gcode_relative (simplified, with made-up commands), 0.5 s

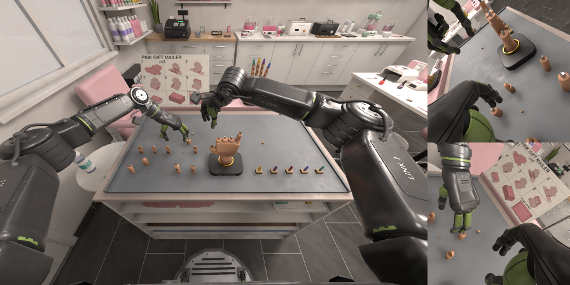R 568 8 185, 1 1 -100, 89 46 1, 38, tips 15 21 124, 24 73 126, 7 73 125, -10 40 66, -22 39 59. L 578 167 85, 0 0 -100, -5 100 0, 64, tips 15 -7 124, 23 -87 126, 6 -86 125, -10 -40 66, -22 -39 59. Base. Head -1 46. Camera 105 0 543, 70 -1 -72, -2 -100 0

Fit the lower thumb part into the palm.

T1 G91 G1 X-36.9 Y-91.4 Z50.5 A-0.3 B0.1 C-9.4 S37.5
T2 G91 G1 X33.0 Y-47.0 Z-6.5 A0.1 B0.3 C7.2 S64.5
